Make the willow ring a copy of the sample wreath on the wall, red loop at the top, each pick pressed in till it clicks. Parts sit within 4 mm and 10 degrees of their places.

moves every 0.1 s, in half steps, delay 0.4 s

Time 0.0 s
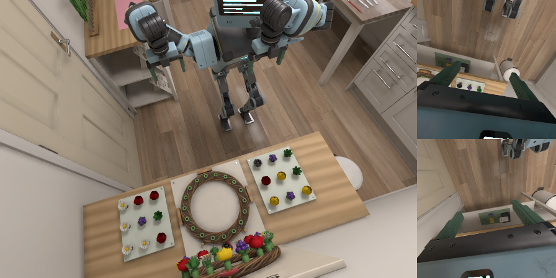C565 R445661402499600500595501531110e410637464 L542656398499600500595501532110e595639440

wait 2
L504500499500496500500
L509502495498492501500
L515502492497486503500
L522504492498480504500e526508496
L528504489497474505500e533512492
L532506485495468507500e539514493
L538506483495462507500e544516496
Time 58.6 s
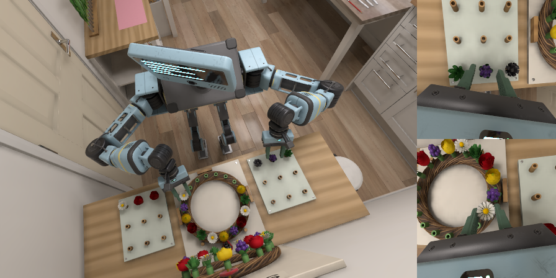C565 R456710283525581448410500457035e370688328 L552711324502591459400501496047e611688385

R500528500 L500510500
R500526500 L500506497500500500460
R500514500 L500502497500500500460
R500504500505500503512 L500500497500500500460
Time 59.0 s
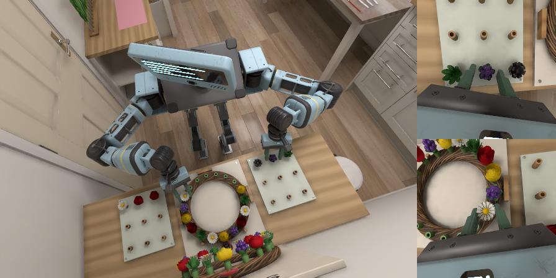C565 R456714283526581447410500457035e370691328 L552717324502591459400500496047e612691386

R500500500 L500498500500500500468
L500498500
R500496500501500502500
R500498500
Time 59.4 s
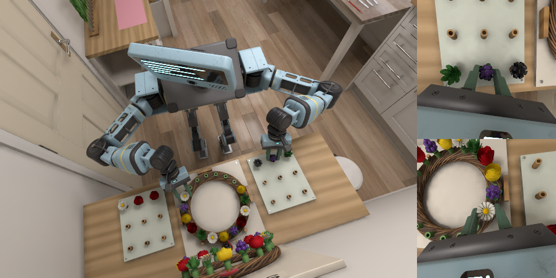C565 R456714283526580447410501457035e369691329 L552718324502591459400500496032e612692386

hold
hold
R495488512 L500482500
R487474527 L497462497
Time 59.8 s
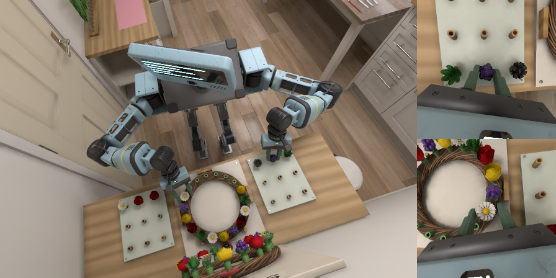C565 R456714283525582448410500457047e370691328 L552718324502591459400500496032e612692387

R470452545 L477438486
R451440551e458468531 L449428472e459456435
R418460524504506502500e442480546 L420446453e441460414
R389488488510512502500e432498556 L399474442e426472406
R376508465514516504500e438508557 L388494436e413478406
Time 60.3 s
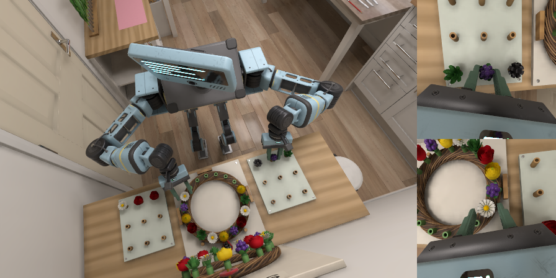C565 R455711286525582448410500457047e369690329 L552714324502591459400500496032e612690385

R375512460515520505500e453506549 L388498436
R378516461517522507500 L391508439
R385518462517522507500 L399518442
R413522473512518505500 L430530460498502501500
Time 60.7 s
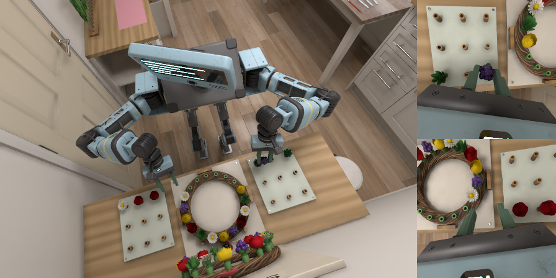C565 R438703291522583449408501461047e357686338 L537703315501592460400500496032e599682368

R446520484507512505500 L465534478
R478512493503506503500 L491524492
R495504497501502502500 L499510498498500501500
hold
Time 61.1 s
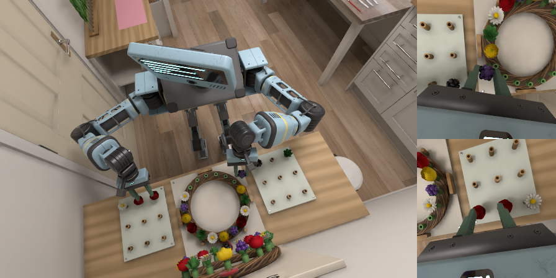C565 R412707283512590457403501475047e348688347 L514705302502592460400500496032e579679352

hold
R500512500500502500500 L500508500
R498526501 L500516500
R498534501 L500520500
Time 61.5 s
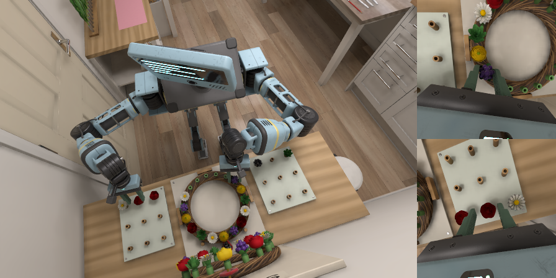C565 R405709281508591460402500481047e347689349 L509709299501591459400499497032e576682350

R500532500 L501522502
R500526500 L501530502
R500520500 L500534500
L500528500
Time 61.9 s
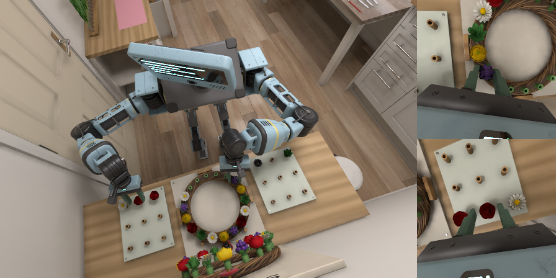C565 R405712281507591460402500482047e346690350 L509711299501591459400499497032e576683350

R502504499500500500460
R500500497500500500460 L500514500
R500500497500500500460 L500504500506500500516
R500500497500500500490 L500500500
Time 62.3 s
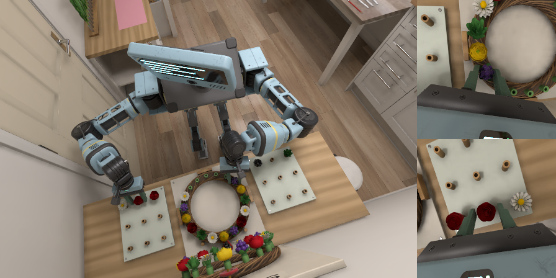C565 R405718281507591460402500482047e346691351 L509715299501591458400499497032e577685350

R500500500500500500490
R500500500500500500490
hold
hold
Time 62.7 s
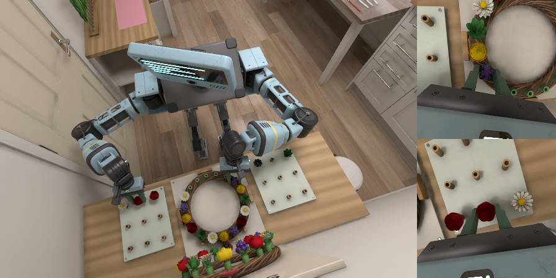C565 R404718281507591460402500482036e345691351 L509715299501591458400499497039e577685350

R500486500 L499486511
R503470500 L498472523
R513446502 L503450543
R528434508e520472474 L514436559499500498500e523442523
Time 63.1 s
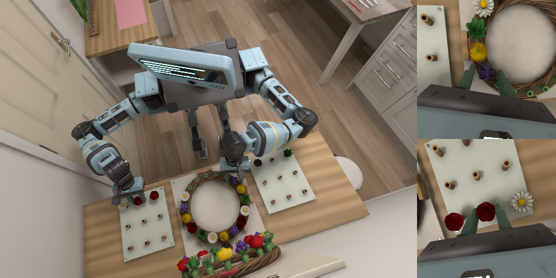C565 R405718281507591460402500482036e345691351 L509715299500591459400499497048e577685350

R556442515 L545450567499506498500e555452545
R581464520 L576474566496512501500e585486564
R595484521 L597494559494518502500e602516581
R596494522 L603500551493522501500
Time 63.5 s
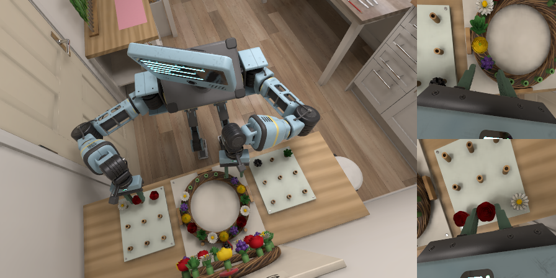C565 R406710281508591460402500482036e347690349 L509707306500591459400499497048e577682351

R596500525 L605506544491524502500
R598500524 L607506537491522502500
R598500524e565482456 L610510529491522502500
R596502522 L610512523491524502500
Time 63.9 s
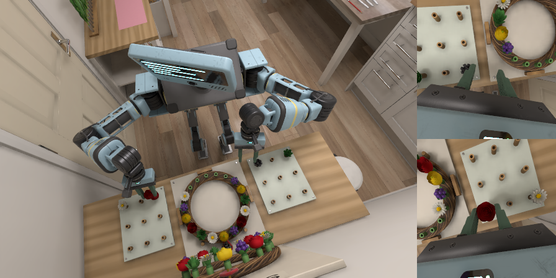C565 R424703285507591460402500482036e355685340 L525702319496589455400499507048e594677363

R591510522 L609516516490524501500
R584522520 L601520510490522501500
R556530512 L573524505493516501500
R527532506 L544524504494512500500
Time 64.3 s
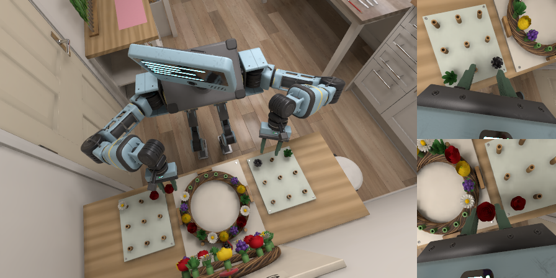C565 R444703290507591460402500482036e369682329 L549703326487586450403499524048e613686389

R507522502499498498500 L517516501497506500500
hold
L500500500500500500500
hold
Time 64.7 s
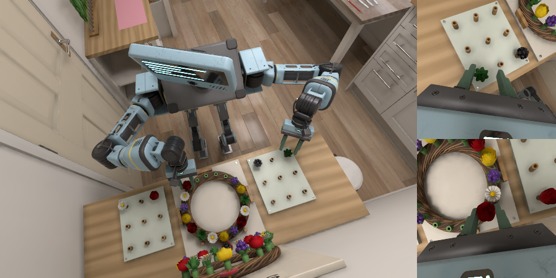C565 R459708293507591460402500482036e382682323 L567708329479582447407500537048e620691414

L500502500
R500506500 L500514500
R500512500 L500526500
R500518500 L500532500
R500524500 L500532500
R500532500 L500526500498500501500
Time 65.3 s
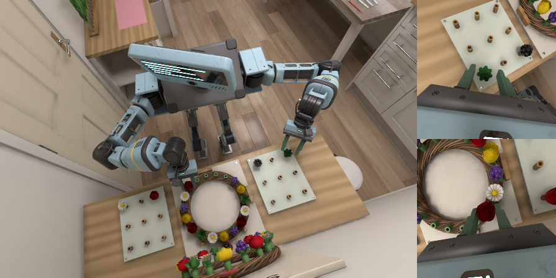C565 R460710293508591459402500481036e382683322 L568709329478582447408501539048e621692417

R500534500 L500518500
R500528500 L500510500
R500526500 L500504497500500500460
R500514500505500503500 L500502497500500500460
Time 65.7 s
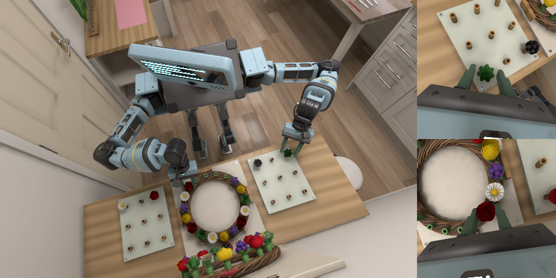C565 R460713293508591459402500481036e382685322 L569715329478582447408501539048e621693419

R500504500505500503511 L500500497500500500460
R500500500 L500500500502500499490
L500500500500500500490
L500500500500500500490
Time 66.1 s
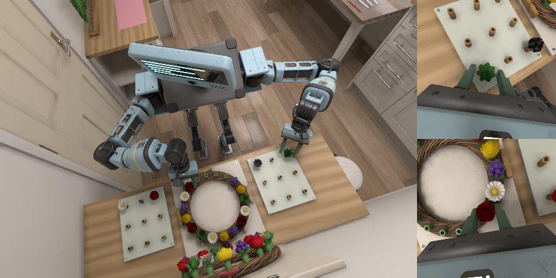C565 R460715293509590457402500481036e381686322 L568718329477581446408500539043e621693420

hold
hold
hold
hold
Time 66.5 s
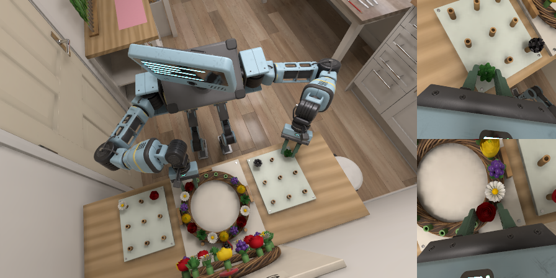C565 R460715293507591459402500481047e382686322 L568718329478581446408501539035e621693420

R500492500e498490501 L500482500
R500482500e501484502 L496462498
R500466500e501480502 L475438493
R497456500 L447428488
R486458496500498500500 L413448480
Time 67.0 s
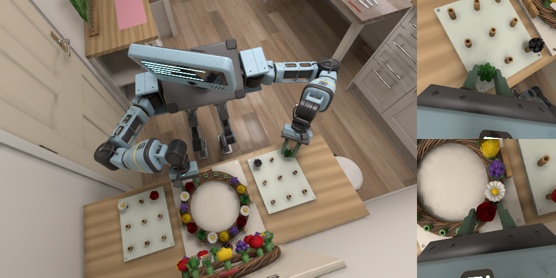C565 R460715293507591459402499481047e382686322 L568718329478582447408501539035e621693420

R472466492499494498500 L388476475
R458480489497484497500 L377492472e459482377
R450492488495474497500 L376496473500500500500
R447500488493468495500 L376498473
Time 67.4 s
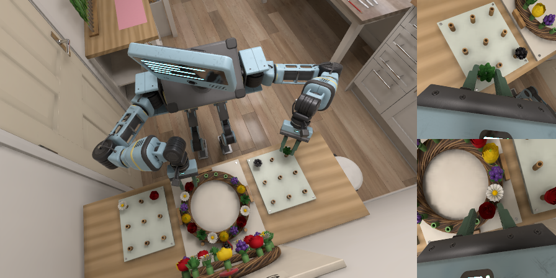C565 R460708293507591459402500481047e383682322 L563706327478581446408501539035e620691411

R448504489493468495500 L376500473
R450504488493470495500 L376502473e415480394
R450504488493468495500 L376500473e405474403
R448504489492468494500 L376500473e401476414
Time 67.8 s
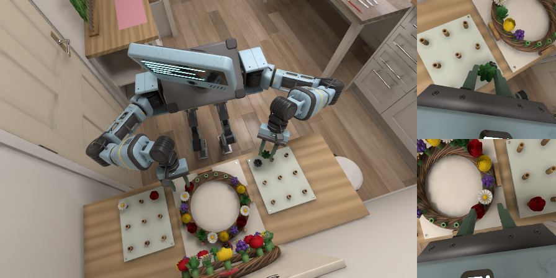C565 R452703291513590459405500470047e374682326 L538703322478582447408500539035e612688386

R448506489495468494500 L377500475e395478425
R448508489495468494500 L377500475
R448508489493470495500 L379502470
R451512490493470495500 L383512464
